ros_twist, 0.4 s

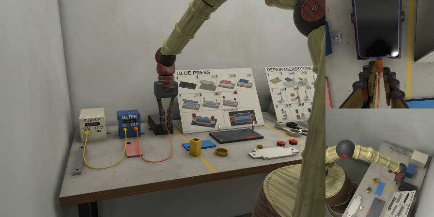R 629 182 902, -1 0 -100, -9 -100 0, 11. Camera -235 524 1235, 90 -34 -28, -35 -94 0

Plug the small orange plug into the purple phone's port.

twist: {linear: {x: 0.014, y: -0.001, z: -0.001}, angular: {x: 0.00, y: 0.00, z: 0.00}}
gripper: {position: 0.000}
